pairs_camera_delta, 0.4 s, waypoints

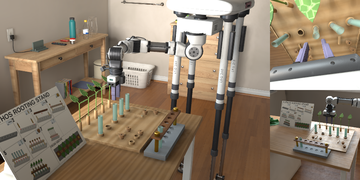R -98 33 1655, -2 94 34, 37 -31 87, 37. Base. Camera 775, 2 -94 -35

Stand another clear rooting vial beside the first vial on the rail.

position x=-7 y=+3 z=+11 rotation rx=+0.1 ry=+0.2 rz=+0.3 | base forward=+0 left=+0 turn_left=+0.0
